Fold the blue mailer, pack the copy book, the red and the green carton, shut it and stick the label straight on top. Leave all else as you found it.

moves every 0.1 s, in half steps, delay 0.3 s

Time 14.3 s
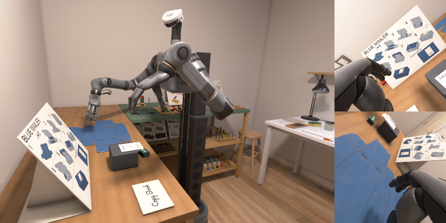C515 R386587540481598497528502404096t517487622i529606623m506607625r482607621e437546635 L482540413499600500593501537096t517513622i529394623m506393625r482393621e564548459

R510500511e502502502
R503500504501500496500
hold
hold
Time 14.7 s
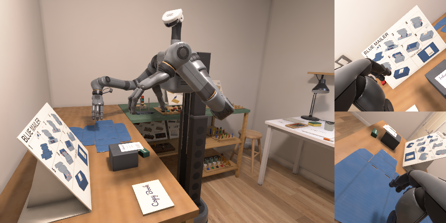C515 R392588546499600499527500404096t517487622i529606623m506607625r482607621e439547637 L482540413499600500593501537096t517513622i529394623m506393625r482393621e564548459

hold
Lm500505500r500501500
Lm500529496r502518501
Lm500553478r504547491
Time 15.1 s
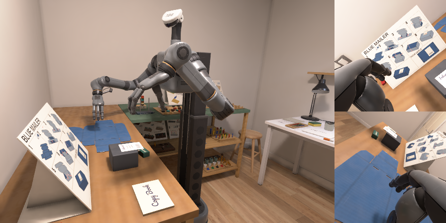C515 R393588547501600500527500404096t517487622i529606623m506607625r482607621e439547637 L482540413499600500593501537096t517513622i529394623m506393625r482393621e564548459

Li500501500m500553461r505562462
Lm500533456r503546446
hold
hold
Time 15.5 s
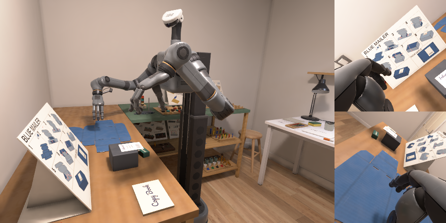C515 R393588547500600500527500404096t517487622i529606623m506607625r482607621e439547637 L482540413499600500593501537081t517513622i529394624m506435613r485427618e564548459

Lr500500495
Lm500500499
Rm500495500r500499500
Rm500471496r502482501
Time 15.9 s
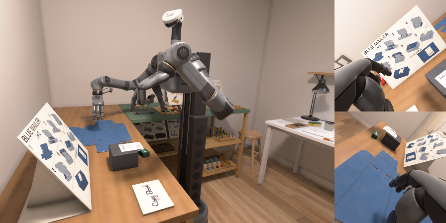C515 R393588547500600500527500404096t517487622i529606623m506607625r482607621e439547637 L482540413499600500593501537071t517513622i529395624m506456576r487460568e564548459

Rm500447478r504452490
Ri500499500m500447461r505438462
Rm500467456r503456450
Rr501481462
Rr500497480
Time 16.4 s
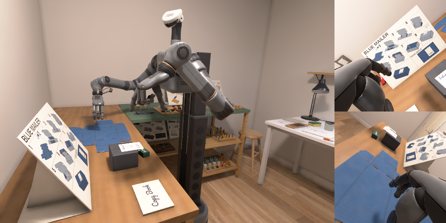C515 R393588547500600500527500404088t517487622i529606623m506577619r484585621e439547637 L482540413499600500593501537071t517513622i529395624m506456575r487460567e564548459

Rr500500492
R500504500t500502501i499494502m500500499r500500495 L496502501t500498501i499506502
R504536487t500507502i499487502 L459526510t500493502i499513502
R510572472500500502500t500511502i499484499 L416552522t500489502i499516499
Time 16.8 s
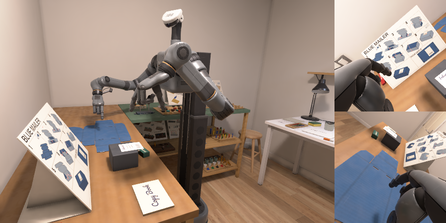C515 R393588547500600500527500404071t517487622i529605624m506544576r487540572e439547637 L482540413499600500593501537071t517513622i529395624m506456575r487460567e564548459

R510576470t500510501i499489497 L396568535t500490501i499511497
R507558479t500511498i500491490 L395570544t500489498i499509490
R504532489t500510493i500489485 L401570557498500502500t500490493i499511485
Rt500511488 L409568566t500489488
